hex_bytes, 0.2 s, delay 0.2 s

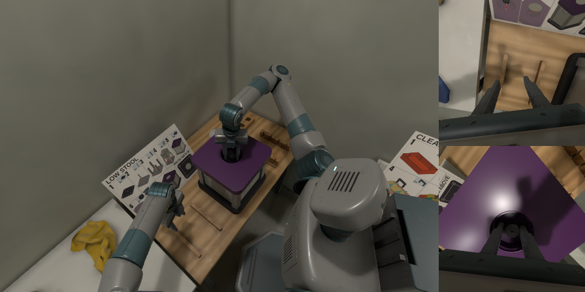R 16 780 550, 0 100 0, 100 0 -7, 42. L -217 877 297, 0 100 0, 34 0 94, 60. Base. Camera 1018, -4 79 62, 100 5 0

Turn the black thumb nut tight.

7F67FA7FE802801315AB9800800800800800800871800800800
